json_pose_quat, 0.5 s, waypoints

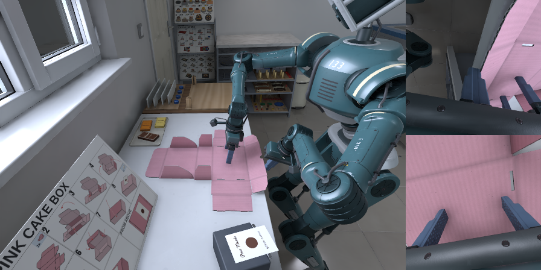R 432 -35 16, 16 0 -99, -3 -100 0, 92. L 289 76 30, 33 -31 -89, 93 -5 36, 0. Base. Camera 512 782 641, 3 -84 -54, -100 -1 -4
{"right": {"position": [0.432, -0.035, 0.016], "rotation": [0.001, 0.997, -0.015, 0.079], "gripper": 0.092}, "left": {"position": [0.289, 0.076, 0.030], "rotation": [0.232, 0.723, 0.651, 0.019], "gripper": 0.000}, "base": [0.000, 0.000, 0.000]}

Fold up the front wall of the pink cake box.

{"right": {"position": [0.430, -0.035, 0.004], "rotation": [0.002, 0.997, -0.011, 0.074]}, "left": {"position": [0.328, 0.074, 0.068], "rotation": [0.164, 0.721, 0.670, -0.059]}}
